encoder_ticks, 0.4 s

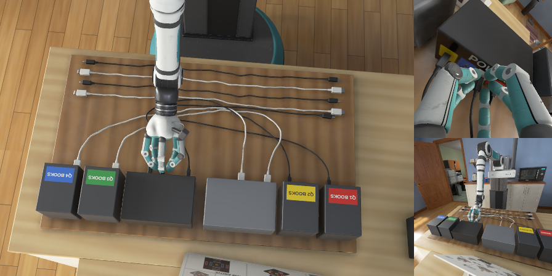R joints 14 71 97 -15 -46 111, 725 -114 77, 84 -1 -54, -18 -95 -25, 23, tips 0 -19 145, 17 -5 144, 10 14 144, -11 19 145, -20 -9 146. Torso joints 852. Base. Camera 1074 31 1412, -31 -2 -95, -7 100 0
2205,2851,3157,1873,1530,3312,23,0,-19,145,17,-5,144,10,14,144,-11,19,145,-20,-9,146,852,0,0,2048

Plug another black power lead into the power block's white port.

2219,2875,3181,1862,1447,3302,36,0,-25,146,25,-8,147,15,21,147,-16,22,146,-24,-8,147,852,0,0,2048
